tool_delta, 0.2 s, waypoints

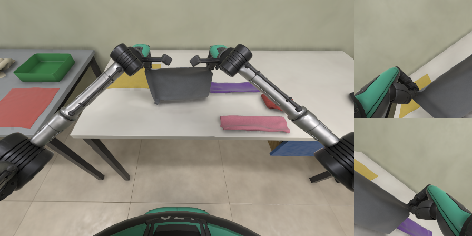R 136 345 527, 0 91 42, -1 -42 91, 0, tips 17 47 124, 23 54 127, 6 47 126, -12 46 122, -28 49 109. L -117 342 529, 0 91 42, 1 42 -91, 0, tips 15 -41 125, 22 -50 125, 5 -47 126, -12 -47 122, -27 -49 109. Base. Head 0 49. Camera 1359, 0 79 61, 100 0 0

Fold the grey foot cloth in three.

R495489504500500500500t503537478i495472486m499489493l500500500 L505512503500500500500t505461477i496524488m499512493r500499500 B500500500
